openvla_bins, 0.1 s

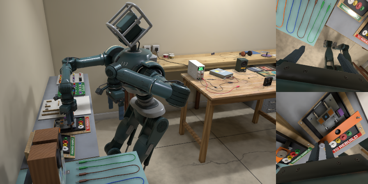R -390 169 1269, 0 91 42, 22 -41 89, 19. L -107 94 1057, 0 91 42, -49 -36 79, 110. Base. Camera 755, 0 -91 -41

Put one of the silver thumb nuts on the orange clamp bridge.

128 128 128 129 167 147 34 128 128 128 128 128 128 255 128 128 128
